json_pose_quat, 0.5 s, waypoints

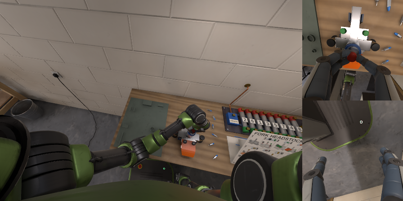R 32 -207 537, 8 -3 -100, 95 -29 9, 126, tips 0 -75 146, 12 74 147, -12 74 147. L 358 -255 985, 0 4 -100, -12 -99 -4, 12, tips 0 16 144, 12 -14 146, -12 -13 146. Base. Camera 100 4 1726, 53 5 -84, 8 -100 0
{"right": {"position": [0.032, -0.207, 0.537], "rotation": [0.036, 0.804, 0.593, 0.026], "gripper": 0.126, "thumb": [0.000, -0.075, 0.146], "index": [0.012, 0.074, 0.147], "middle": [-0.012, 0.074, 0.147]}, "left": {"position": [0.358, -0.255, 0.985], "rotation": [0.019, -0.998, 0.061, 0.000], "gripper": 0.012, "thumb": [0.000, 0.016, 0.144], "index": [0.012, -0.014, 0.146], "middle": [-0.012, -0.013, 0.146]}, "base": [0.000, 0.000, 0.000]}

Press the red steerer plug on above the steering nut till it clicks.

{"right": {"position": [0.032, -0.207, 0.538], "rotation": [0.036, 0.804, 0.593, 0.027]}, "left": {"position": [0.357, -0.255, 1.018], "rotation": [0.019, -0.998, 0.061, 0.001], "gripper": 0.029, "thumb": [0.000, 0.026, 0.145], "index": [0.012, -0.024, 0.146], "middle": [-0.012, -0.025, 0.146]}}
